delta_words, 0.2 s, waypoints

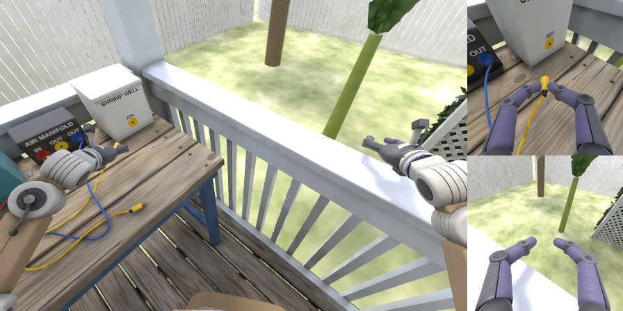R 398 393 407, 16 43 89, 99 -1 -17, 27, tips 0 -22 146, 0 22 147. L -378 477 458, -13 56 81, 99 0 16, 7, tips 0 11 144, 0 -12 146. Base. Head 10 48. Camera 1379, 0 75 67, 100 0 0

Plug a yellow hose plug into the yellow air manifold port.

R right 0 open 1t500500501i500500500 L left 44 down 3 near 2 ccw 10 close 7t500470480i500545466 B500500500
